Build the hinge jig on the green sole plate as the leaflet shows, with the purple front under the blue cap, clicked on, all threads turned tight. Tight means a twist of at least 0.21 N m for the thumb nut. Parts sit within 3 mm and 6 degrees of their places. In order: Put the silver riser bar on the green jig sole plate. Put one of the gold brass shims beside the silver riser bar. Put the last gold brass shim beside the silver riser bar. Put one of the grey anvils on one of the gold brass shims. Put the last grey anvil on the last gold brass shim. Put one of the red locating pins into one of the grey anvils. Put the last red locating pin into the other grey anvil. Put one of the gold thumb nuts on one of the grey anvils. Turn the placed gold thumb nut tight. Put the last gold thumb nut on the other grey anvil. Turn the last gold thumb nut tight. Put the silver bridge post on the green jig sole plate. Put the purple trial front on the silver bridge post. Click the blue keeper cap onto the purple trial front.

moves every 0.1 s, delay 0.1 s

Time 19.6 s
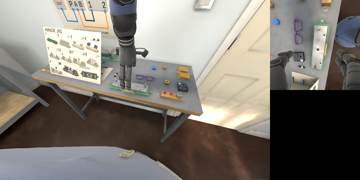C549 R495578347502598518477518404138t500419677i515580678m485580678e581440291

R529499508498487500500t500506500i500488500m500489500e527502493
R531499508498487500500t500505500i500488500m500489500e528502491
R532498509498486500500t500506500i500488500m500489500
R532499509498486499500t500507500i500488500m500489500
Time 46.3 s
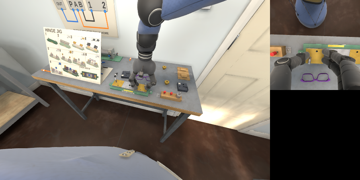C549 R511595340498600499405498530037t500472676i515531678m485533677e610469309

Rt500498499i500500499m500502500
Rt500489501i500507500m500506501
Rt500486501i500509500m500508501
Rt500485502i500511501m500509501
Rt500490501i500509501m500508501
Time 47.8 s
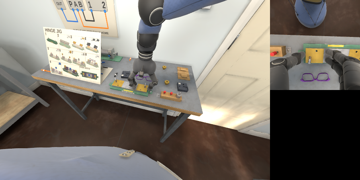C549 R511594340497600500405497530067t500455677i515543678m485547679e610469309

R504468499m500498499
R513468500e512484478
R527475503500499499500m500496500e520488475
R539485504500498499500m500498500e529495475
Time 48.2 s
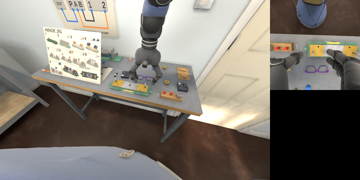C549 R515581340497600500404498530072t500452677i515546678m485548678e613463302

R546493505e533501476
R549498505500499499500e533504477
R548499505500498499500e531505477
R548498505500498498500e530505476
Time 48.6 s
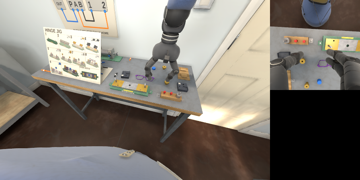C549 R535579342498600500404498527072t500452677i515546678m485547678e627462291

R548498505500498498500e528505476
R548499505e527505476
R549499505501499498500e526505476
R547502505501499498500e524507479
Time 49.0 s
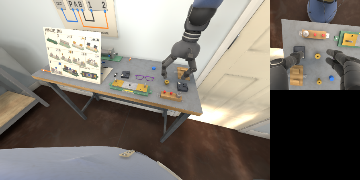C549 R557579345498600500403499525072t500452677i515546678m485547678e639464280

R542507504500498498500e521510484
R532514503e517512492
R519521502e512514500
R508523501501500499500e508513505
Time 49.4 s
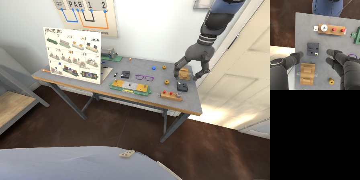C549 R574583347499600500403499523072t500452677i515546678m485547678e649468272

R501520500
R499512500
hold
R499501499
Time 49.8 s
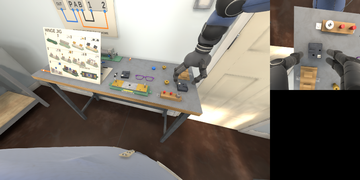C549 R575591347500600500403500523072t500452677i515546678m485547678e651473275

hold
hold
R498505500500499500500
R498511500
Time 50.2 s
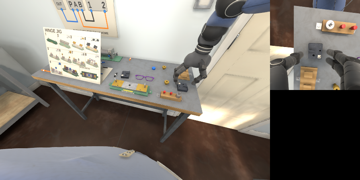C549 R575592347500600501403500523072t500452677i515546678m485547678e651473275

R499514500
R499513499
R499511499
R499508499
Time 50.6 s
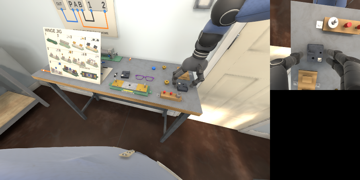C549 R575598347500600500402500522072t500452677i515546678m485547678e652476277

R499506500
R499505499e500502502
R499503499
hold
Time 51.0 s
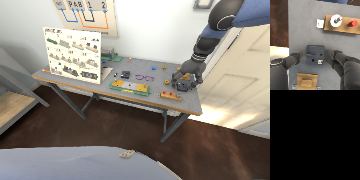C549 R575601347500600500402500522072t500452677i515546678m485547678e652478279

hold
Rt500504500i500496500m500496500
Rt500505500i500495500m500495500
Rt500505500
Rt500505500i500495500m500495500
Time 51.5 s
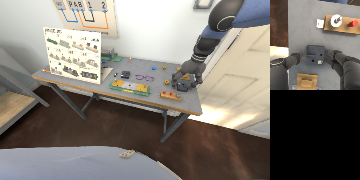C549 R575601347500600500402500522067t500455677i515544678m485544678e652478279

Rt500505500i500495500m500495500
Rt500505500i500495500m500495500
Rt500505500i500495500m500495500
Rt500505500i500495500m500495500
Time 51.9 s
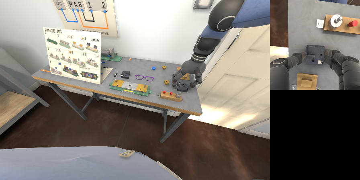C549 R575601347500600500402500522056t500460677i515539678m485539678e652478279

Rt500501500i500501500m500499500
Rt500512497i500492498m500492498
Rt500523493i500483496m500483496
Rt500532488i500475493m500475493
R498498500
Rt500531489i500475493m500475493
hold
R499494499
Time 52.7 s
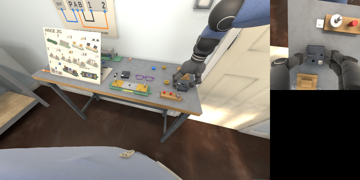C549 R575601347500600500402500522049t500465676i515537678m485537678e652478279

R499489499
R498483500
R498479500
R499477500
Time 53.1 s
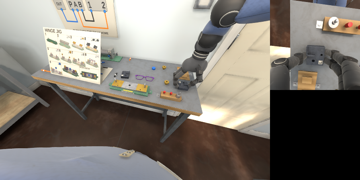C549 R575597347500600501402500522049t500465676i515537678m485537678e652476277

R499480499
R499488499
hold
hold
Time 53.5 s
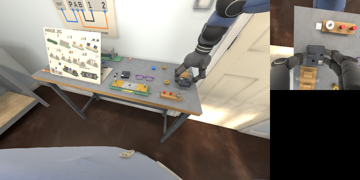C549 R575591347500600501402500522049t500465676i515537678m485537678e651473275

R498487500e497494496
R495476500500498500500e494488493
R483471500500493500500e488485498
R469474500500488500500e480484507
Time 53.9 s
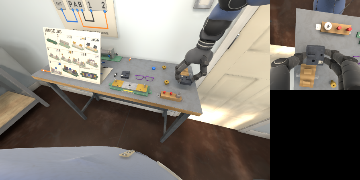C549 R574585347500600500402500519049t500465676i515537678m485537678e650471273

R456484502500482499500e473486518
R448493503499478500500e469490526
R445498503499477500500e467492529
R445498502500477501500e466492527
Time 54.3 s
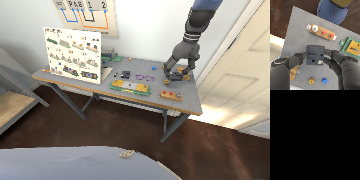C549 R555580348500600500400500491049t500465676i515537678m485537678e638464280

R445498501500477501500e465493526
R445498501500477501500e464494525
R444498502500477501500e462495524
R444498503500477501500e461496523
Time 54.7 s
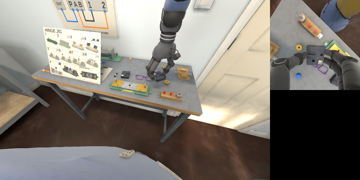C549 R531581349500600500409500458049t500465676i515537678m485537678e622460292

R445498503500477501500e459496522
R445498502500477501500e458496520
R445497502500477501500e456496518
R445498502500477501500e455497516
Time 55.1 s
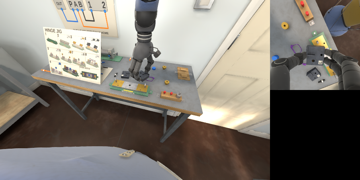C549 R508580350500600499430500429049t500465676i515537678m485537678e602457302

R445498502500477501500e454498515
R446498502500477501500e453498513
R450498502500479500500e456498510
R457500502500483500500e462500508
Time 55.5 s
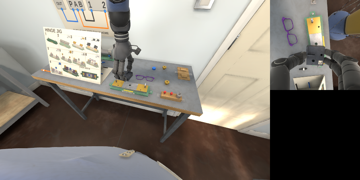C549 R485581352501600499458499409049t500465676i515537678m485537678e581455308

R471505501500489501500e476504507
R485510500500494501500e489507507
R496507500e498506506
Re502502503
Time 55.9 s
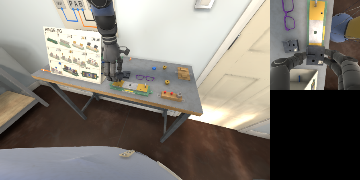C549 R474584352501600498472499404049t500465676i515537678m485537678e569456311

hold
hold
R499498499501500501500
R499499499501499502500
